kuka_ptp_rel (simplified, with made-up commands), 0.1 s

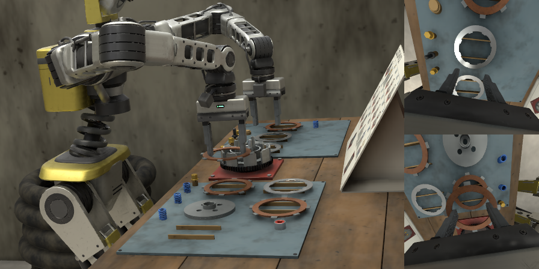R joints 105 44 -111 118 -85 76 -24, 379 -156 93, 0 0 -100, -100 -9 0, 65. L joints 104 60 -116 117 -89 75 -41, 386 249 69, 0 0 -100, 99 -12 0, 55. Torso joints 391. Base. Camera 801 -1585 471, -31 93 -22, 95 29 -10

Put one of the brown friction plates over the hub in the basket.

R: PTP_REL {A1 -0.49, A2 -4.36, A3 1.34, A4 -1.71, A5 0.75, A6 0.16, A7 2.67}
R: GRIP(70.2)
L: PTP_REL {A1 -0.69, A2 1.81, A3 -0.43, A4 -0.68, A5 -1.05, A6 -0.44, A7 -0.03}
